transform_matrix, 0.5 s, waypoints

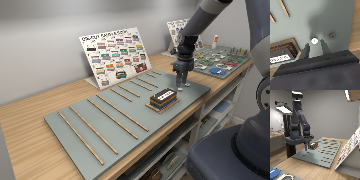R 508 -69 60, 0 0 -100, 38 -93 0, 40. Base. Camera -64 402 428, 81 -31 -50, -37 -93 -2
matrix: 0.927 0.376 0.003 0.508 0.376 -0.927 -0.001 -0.069 0.003 0.002 -1.000 0.060; gripper: 0.040
base: 0.000 0.000 0.000

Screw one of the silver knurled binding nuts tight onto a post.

matrix: 0.926 0.378 0.001 0.508 0.378 -0.926 0.001 -0.067 0.001 0.000 -1.000 0.030
